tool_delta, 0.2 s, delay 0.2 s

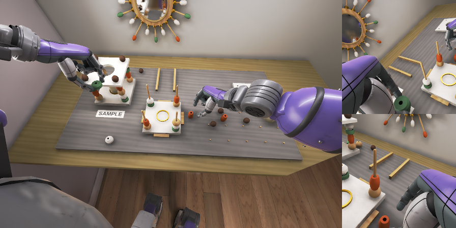R 99 427 279, -40 91 -7, -18 0 98, 19, tips 15 23 124, 15 71 125, 7 43 73, -10 40 66. L -218 290 279, 17 98 -12, -58 0 -81, 13, tips 15 -27 124, 15 -67 125, 7 -45 65, -10 -42 57. Base. Head 20 59. Camera 493, 0 86 52, 100 0 0

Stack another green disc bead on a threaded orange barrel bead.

R500500500500500500501t501500500i500500500m499500501r500500500 L545483510494501534487t500495499i501506499m500500500r500500500 B500500500 E500499
